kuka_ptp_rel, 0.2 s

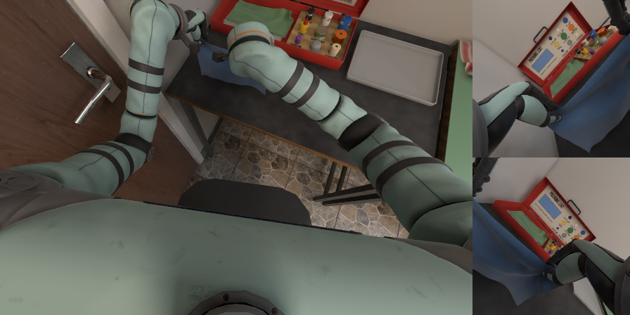R joints 57 11 -48 99 48 -137 124, 522 1 144, 23 -7 -97, 93 -28 24, 0, tips 13 35 103, 17 45 105, 4 43 104. L joints 35 15 -2 107 48 -97 32, 574 177 144, 23 -7 -97, -93 28 -24, 0, tips 13 -32 105, 18 -44 106, 3 -41 107. Torso joints 252. Base. Head 8 66. Camera 108 9 548, 29 6 -95, 14 -99 -2

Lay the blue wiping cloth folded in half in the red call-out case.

R: PTP_REL {A1 0.28, A2 0.69, A3 -0.60, A4 -1.22, A5 -0.38, A6 2.29, A7 -0.82}
L: PTP_REL {A1 0.26, A2 -0.13, A3 -0.39, A4 -1.75, A5 -0.63, A6 1.41, A7 -0.59}
